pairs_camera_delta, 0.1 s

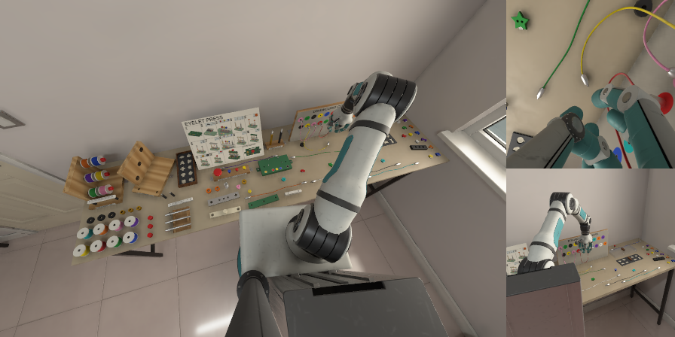R 464 -226 970, 0 43 90, 24 -88 42, 38, tips 0 28 100, 15 -5 147, 15 21 147, -15 22 147, -16 -5 147. Base. Camera 917, 0 -48 -88

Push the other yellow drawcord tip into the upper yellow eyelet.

position x=+20 y=+13 z=+31 rotation rx=-1.6 ry=+3.4 rz=+6.1 thumb thumb_x=+0 thumb_y=+0 thumb_z=+1 index index_x=+0 index_y=+0 index_z=-1 middle middle_x=+0 middle_y=+0 middle_z=+0 ring ring_x=+0 ring_y=+0 ring_z=+0 little little_x=+0 little_y=+1 little_z=-1 | base forward=+0 left=+0 turn_left=+0.0
